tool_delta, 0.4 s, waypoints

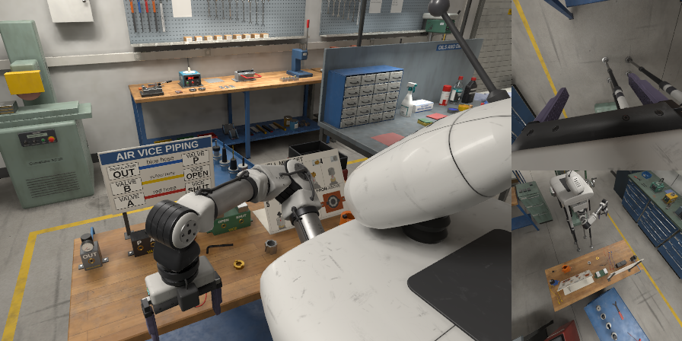R -132 535 426, 0 100 0, 87 0 50, 110. Base. Camera 880, 0 46 89, 100 0 0

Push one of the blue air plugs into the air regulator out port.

R502500501500500500500 B584505486
